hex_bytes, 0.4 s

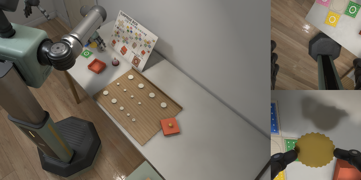R -316 1168 1262, -2 100 1, 91 2 -42, 57, tips 0 -39 135, 23 84 142, 0 35 133, -23 87 141. L -625 855 1191, 0 100 0, 95 0 -31, 126, tips 0 76 145, 23 -74 147, 0 -74 147, -23 -74 147. Base. Camera 1252, 1 82 58, 100 -1 0

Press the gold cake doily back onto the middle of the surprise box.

6E830F89B7D97F526DAA78008008008008317DD80080080080081A7E78097EB807800800800000800800800800800800800800800800800800800800800
